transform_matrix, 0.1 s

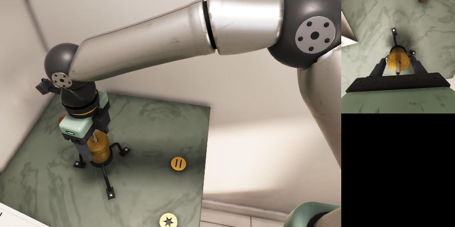R 625 -105 992, 0 0 -100, -14 -99 0, 70. Camera 405 208 1492, 9 -65 -75, -99 -17 2
matrix: 0.990 -0.140 -0.002 0.625 -0.140 -0.990 -0.002 -0.105 -0.002 0.002 -1.000 0.992; gripper: 0.070

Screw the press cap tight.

gripper: 0.030
